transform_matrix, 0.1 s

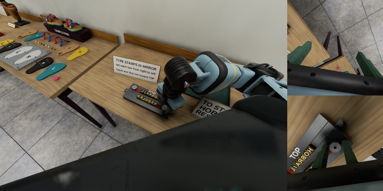R 346 -175 41, 0 1 -100, -99 -17 0, 35. L 419 285 313, 0 0 -100, 0 100 0, 110. Base. Head -17 56. Camera 182 -21 439, 53 -17 -83, -30 -95 0
right matrix: 0.169 -0.986 0.002 0.346 -0.985 -0.169 0.013 -0.175 -0.012 -0.005 -1.000 0.041; gripper: 0.035
left matrix: -1.000 -0.001 -0.003 0.419 -0.001 1.000 0.002 0.285 0.003 0.002 -1.000 0.313; gripper: 0.110
base: 0.000 0.000 0.000
head: -0.303 0.977

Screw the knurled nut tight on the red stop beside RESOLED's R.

right matrix: 0.171 -0.985 0.003 0.346 -0.985 -0.171 0.012 -0.175 -0.011 -0.004 -1.000 0.042; gripper: 0.038
head: -0.304 0.976
